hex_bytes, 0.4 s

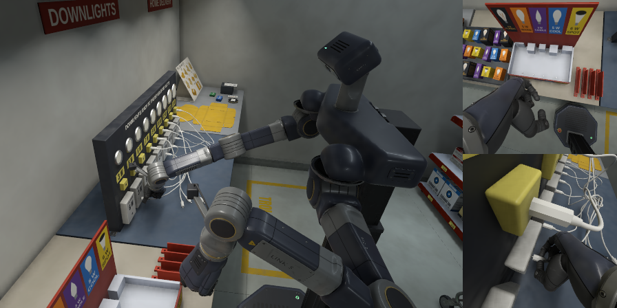R -302 815 949, -40 91 -14, 12 21 97, 0, tips 16 37 106, 18 57 108, 7 45 62, -10 43 56, -22 42 51. L -5 549 420, 32 82 48, 73 -53 42, 11, tips 18 -29 106, 18 -66 107, 6 -44 74, -10 -40 66, -21 -39 60. Base. Camera 850, 4 50 86, 100 -8 0

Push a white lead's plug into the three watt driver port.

87A7D181B800800800FFF8008008008008008008008008008008008008008008007FD806801800800800E248008008008008008008008008008008008008008008007FC7FF7FD
